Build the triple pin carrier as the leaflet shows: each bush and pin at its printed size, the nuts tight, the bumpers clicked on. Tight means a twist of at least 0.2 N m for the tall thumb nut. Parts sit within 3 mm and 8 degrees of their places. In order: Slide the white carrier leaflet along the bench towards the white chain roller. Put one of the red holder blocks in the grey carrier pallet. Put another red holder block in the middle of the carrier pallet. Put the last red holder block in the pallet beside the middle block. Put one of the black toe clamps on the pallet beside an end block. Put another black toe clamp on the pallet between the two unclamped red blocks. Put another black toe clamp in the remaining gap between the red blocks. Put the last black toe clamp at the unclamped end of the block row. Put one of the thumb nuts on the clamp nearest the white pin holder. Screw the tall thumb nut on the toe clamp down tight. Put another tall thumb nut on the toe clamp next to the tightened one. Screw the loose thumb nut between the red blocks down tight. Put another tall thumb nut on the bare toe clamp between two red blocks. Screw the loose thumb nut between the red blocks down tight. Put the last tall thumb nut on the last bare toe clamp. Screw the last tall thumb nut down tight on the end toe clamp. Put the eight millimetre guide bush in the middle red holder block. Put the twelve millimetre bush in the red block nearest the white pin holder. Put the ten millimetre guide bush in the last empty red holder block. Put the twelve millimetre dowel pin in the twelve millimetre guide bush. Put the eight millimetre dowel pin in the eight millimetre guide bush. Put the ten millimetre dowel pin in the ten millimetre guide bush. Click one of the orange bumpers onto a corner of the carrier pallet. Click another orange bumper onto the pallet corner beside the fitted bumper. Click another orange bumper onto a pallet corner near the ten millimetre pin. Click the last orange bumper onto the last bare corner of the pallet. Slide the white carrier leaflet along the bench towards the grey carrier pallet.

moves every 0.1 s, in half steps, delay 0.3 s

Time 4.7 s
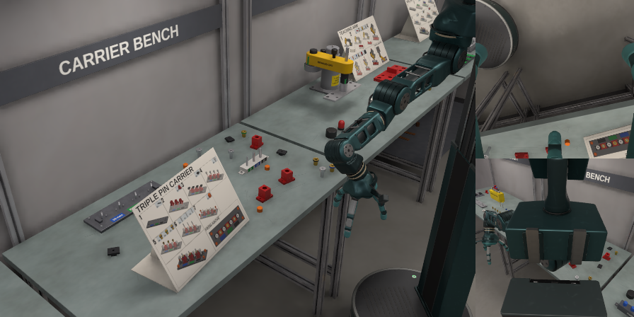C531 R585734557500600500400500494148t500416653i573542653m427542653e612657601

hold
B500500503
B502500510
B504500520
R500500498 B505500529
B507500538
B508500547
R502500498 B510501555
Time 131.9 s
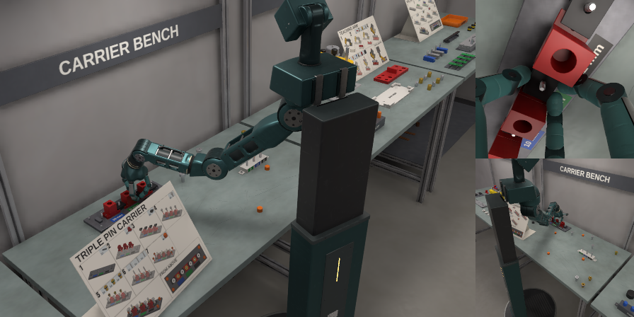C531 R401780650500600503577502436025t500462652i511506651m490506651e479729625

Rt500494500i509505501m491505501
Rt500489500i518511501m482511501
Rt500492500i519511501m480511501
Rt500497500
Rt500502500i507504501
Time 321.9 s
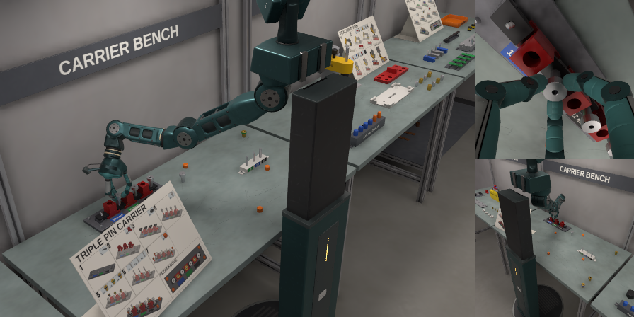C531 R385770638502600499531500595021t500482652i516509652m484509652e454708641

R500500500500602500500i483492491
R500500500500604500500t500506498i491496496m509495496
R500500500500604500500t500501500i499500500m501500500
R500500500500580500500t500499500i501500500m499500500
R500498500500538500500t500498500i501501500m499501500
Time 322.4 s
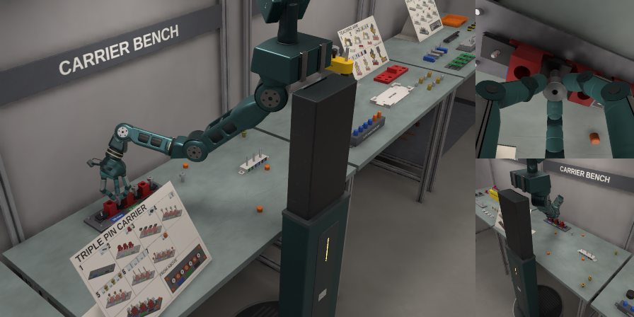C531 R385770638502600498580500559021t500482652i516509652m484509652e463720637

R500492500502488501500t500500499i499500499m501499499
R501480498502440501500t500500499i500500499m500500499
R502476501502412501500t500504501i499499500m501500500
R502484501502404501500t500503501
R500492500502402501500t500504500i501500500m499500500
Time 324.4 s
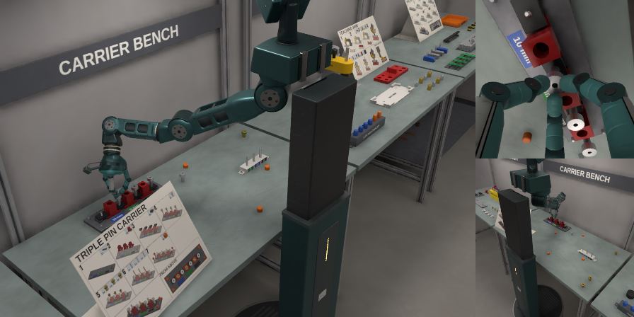C531 R385767638500600499506501600014t500485652i513508652m487508652e450701642

R501514498501598498500
R501512498501598498500
R501510498500596500500
R501506498500592500500
R499500497500532500500m501500501
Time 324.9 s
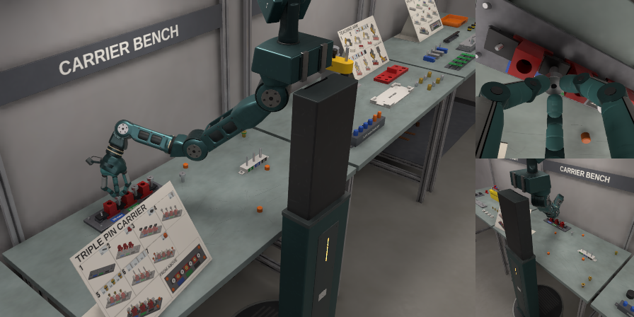C531 R386767638500600500575500567014t500485652i513508652m486508652e462719638

R498494499500454500500t500499501
R500492500502414501500t500499500
R499494502501406503500
R500498500499404502500
R499498502498404499500t500501500m500500499
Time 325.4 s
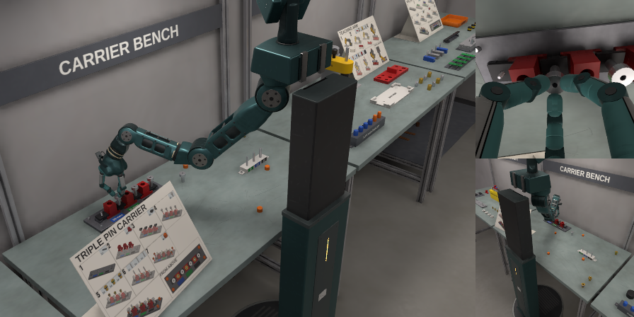C531 R386766638501600499594500534014t500485653i514508652m487508653e466724635

R497502501498414499500
R497508501500426500500
R500510500500442500500
R502510501500494500500
R499514502500548500500m498501502
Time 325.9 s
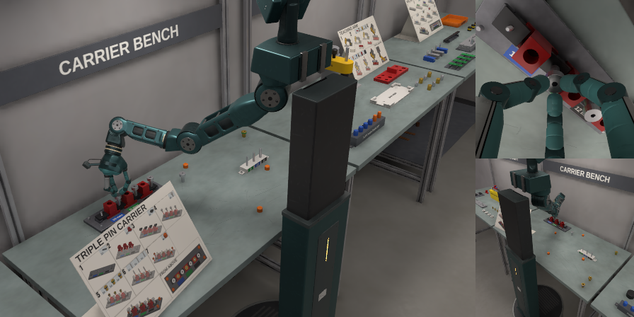C531 R385766638500600500533500594014t500485652i513508652m487507652e456711641

R499514502500576500500
R500514500500590500500
R501514498500598500500m496502503
R501514498500600500500t500499500
R499512497500598500500m495503504
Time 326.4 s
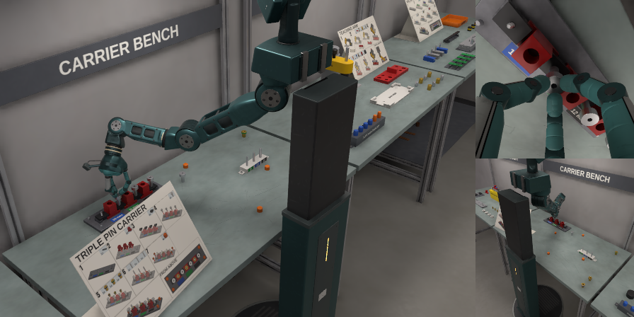C531 R386767638500600500541500591012t500485652i513508652m489506651e457712641

R498508499500598500500m494503504
R498502499500554500500
R499498497502478501500m493504504
R499496497502424501500
R500496500499406502500
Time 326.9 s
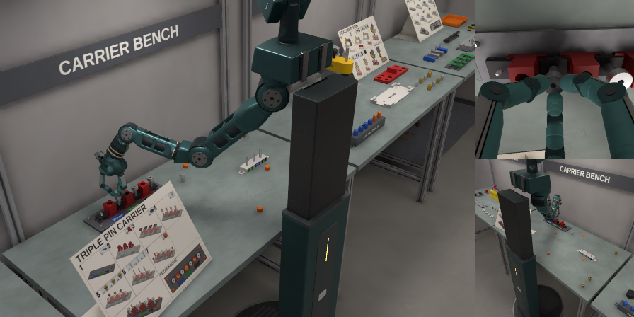C531 R386767638501600499597500524012t500484652i513508652m489506651e466724634

R499496502499404502500t500501500m502499499
R499498502499404502500m503498498
R498500499499410502500
R497506501499422502500
R497510501500432500500m501499499
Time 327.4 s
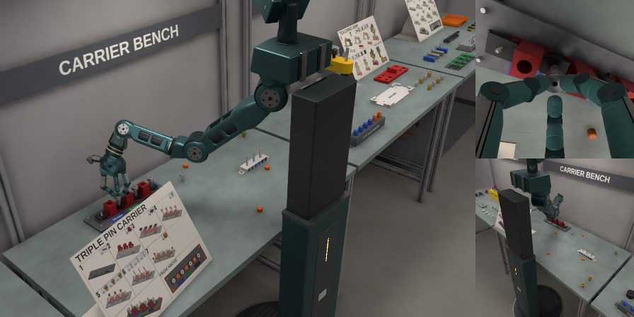C531 R386766638501600500567499574017t500484652i513508652m483510655e461718638

R500508500498476499500
R500510500500534500500
R501512503500572500500
R502512501500588500500t500499500
R500512500501596498500m502499499
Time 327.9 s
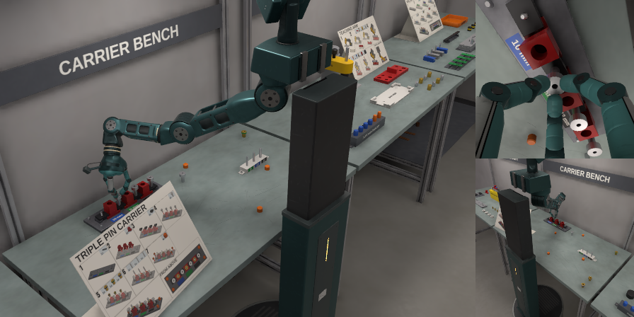C531 R385767638500600499512501599015t500485652i513508652m486508653e452704642

R500512500501598498500m502499500
R501512498500598500500
R501508498500598500500
R500502500500574500500i500500501m502499500
R498496499499502502500
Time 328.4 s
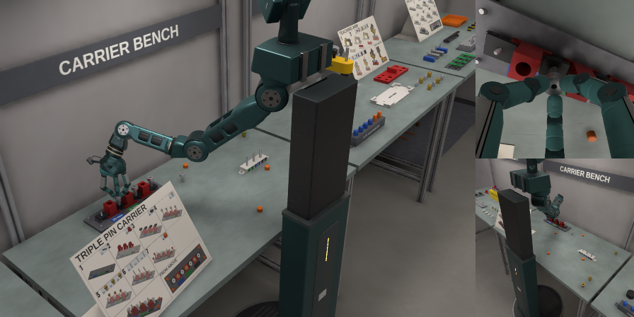C531 R385767638500600500579500561015t500485652i513508652m486508652e463720637

R498492499501436503500
R499494502501408503500
R499496502500404500500m499500500
R499498502500404500500
R498500499499408502500i500500499
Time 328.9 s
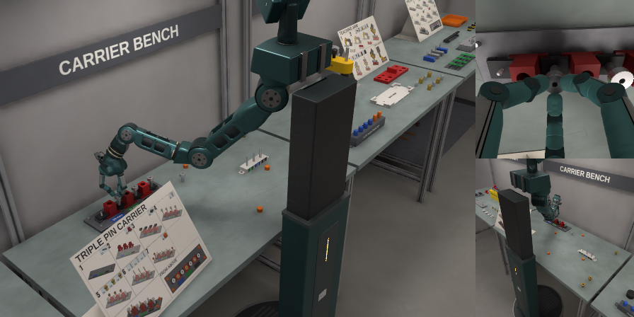C531 R386766638500600500592500540014t500484652i513508653m488507653e465723635

R498506499499418502500
R497508501500428500500
R499508502498460499500
R499510502500518500500
R499514502500562500500
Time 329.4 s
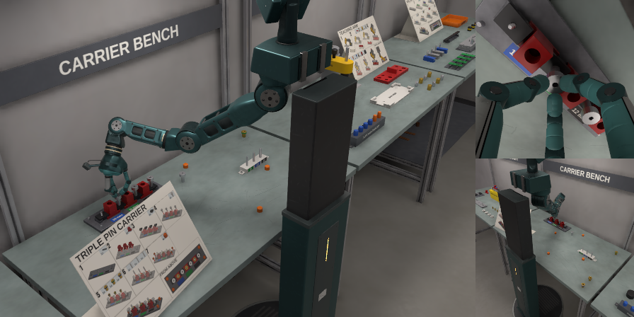C531 R385767638500600500528500596014t500484652i513508652m487508653e455710641

R500514500500584500500
R500512500500594500500t500501500i500500501
R501512498500598500500
R499512497500600500500
R501510498500600500500m500500501
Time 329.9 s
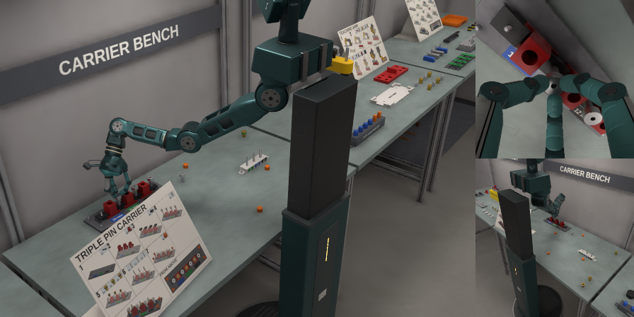C531 R386767638500600500547500588014t500484652i513508652m487508652e458714640

R498504499500590500500
R498498499500524500500
R498494499502450501500t500501500
R500494500501414503500
R499496502499406502500
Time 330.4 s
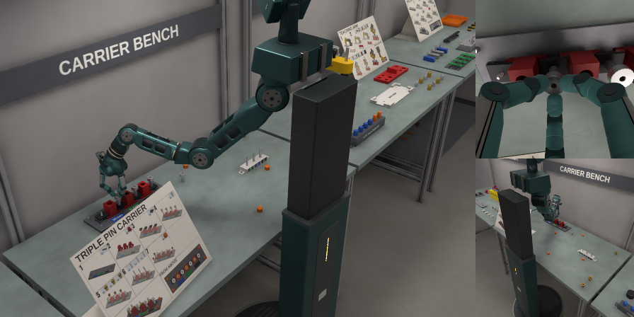C531 R386767638501600499598500519014t500484653i513508653m487508652e466724634

R499498502499404502500
R499498502499404502500t500499500
R498504499500414500500
R497508501500426500500
R499508502500438500500
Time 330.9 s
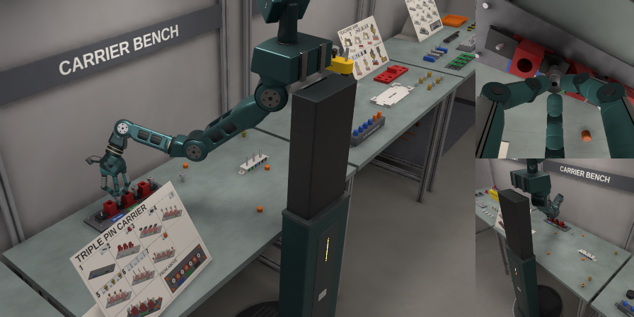C531 R386766638500600500562500579014t500485653i513508653m487508653e461717639

R500506500500464500500
R500506500i500500499
hold
R500506500500500500500
hold
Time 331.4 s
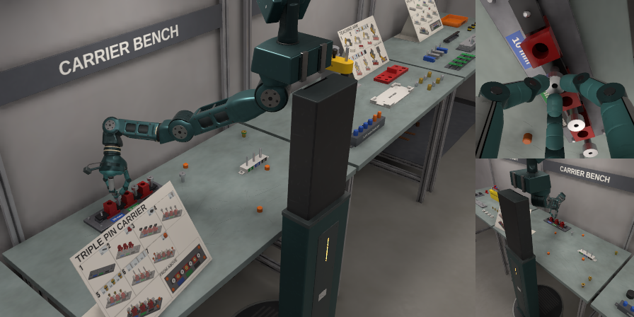C531 R386767638500600500504500600014t500484653i514508653m487508653e450701642

R499506502500508500500
R499510502500538500500m499500500
R500512500500566500500
R500514500500582500500
R500512500500592500500t500501500
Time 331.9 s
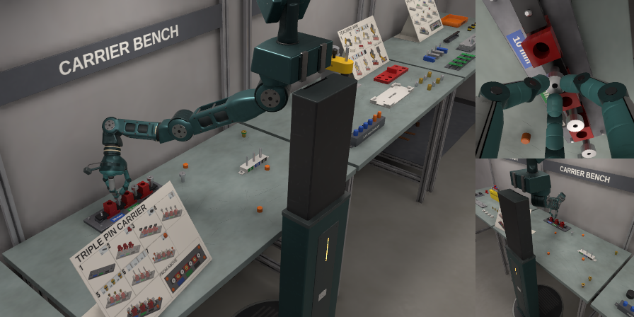C531 R386767638500600500505500600014t500484653i513508652m487507652e450701642

R499512497500596500500i500500501
R499512497500598500500
R501510498500600500500
R500506500500598500500
R498500499500546500500m499501501
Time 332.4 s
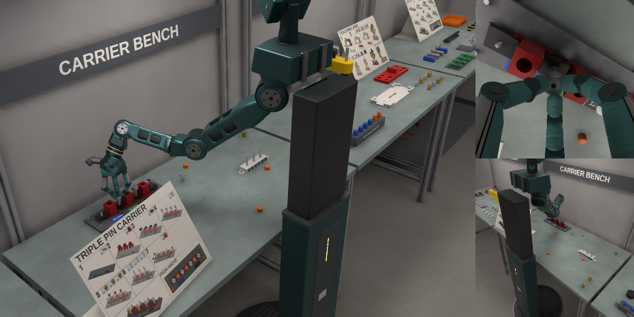C531 R386767638500600500572500570014t500485653i513508652m487508652e462719638

R499494497502470501500
R500492500501422503500m500500501
R499494502499406502500m501500500
R499498502499404502500
R497498501499404502500
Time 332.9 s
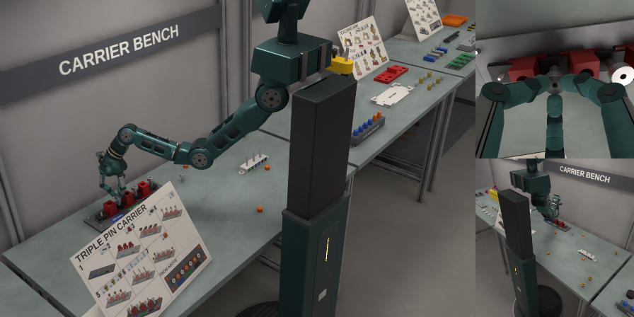C531 R386767638501600500595499531015t500485653i514508653m486508653e466724634

R498502499500410500500
R499506502500424500500
R499510502500434500500
R500510500500482500500
R500512500500540500500
